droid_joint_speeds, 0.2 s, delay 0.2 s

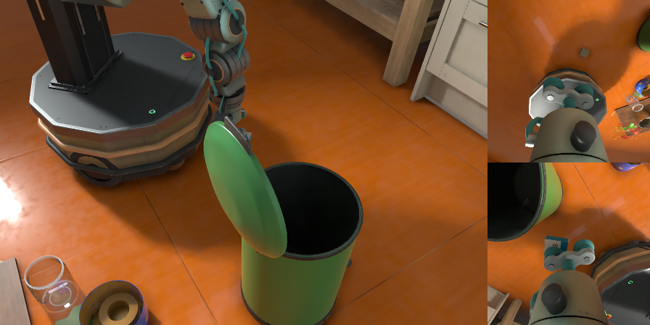R joints 128 22 0 113 15 -10 47, 469 -366 402, 3 -3 -100, -93 -37 -1, 0. L joints 140 13 50 125 42 -26 16, 407 98 565, 0 0 -100, 0 -100 0, 40. Torso joints 226. Camera 659 -1000 1010, -17 68 -72, 97 25 0

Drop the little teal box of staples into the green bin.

[-0.36, 0.03, 0.10, -0.93, 0.08, -0.59, 0.35, 1.00, 0.00, 0.00, 0.00, 0.00, 0.00, 0.00, 0.00, 0.00, 0.000]
